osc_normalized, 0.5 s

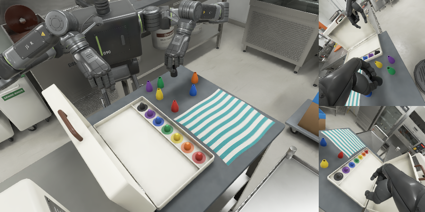R 470 -95 1081, 0 0 -100, 90 43 0, 21, tips 15 22 124, 15 72 125, 6 43 74, -10 40 66, -21 39 59. L 379 189 1007, 0 0 -100, -55 83 0, 13, tips 15 -32 124, 24 -60 125, 6 -60 125, -10 -40 58, -21 -40 53. Base. Camera 1027 -93 1508, -67 21 -72, 37 92 -8

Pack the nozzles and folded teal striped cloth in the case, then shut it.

[0.003, -0.003, -0.001, 0.000, 0.000, 0.000, 0.56, 0.000, 0.000, 0.000, 0.000, 0.000, 0.000, 0.000, 0.000, 0.000, 0.000, 0.000, 0.000, 0.000, 0.000, 0.000, 0.256, -0.657, 0.059, 0.010, -0.010, 0.147, 1.00, -0.006, -0.011, 0.001, -0.003, 0.012, -0.001, 0.000, 0.000, 0.000, -0.006, -0.004, -0.005, -0.002, -0.007, -0.007, 0.000, 0.000, 0.000]
